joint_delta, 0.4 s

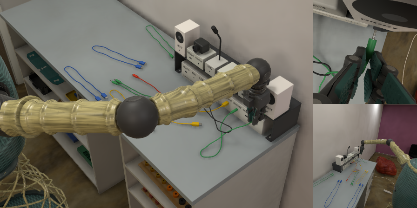R joints 130 60 34 72 -66 -71 5, 799 -699 1000, 11 -1 -99, -8 -100 0, 10. Torso joints 613. Base. Camera -214 -1402 2202, 45 57 -68, 76 -65 -4

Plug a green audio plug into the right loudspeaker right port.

R488490504483510502492490 B500500500
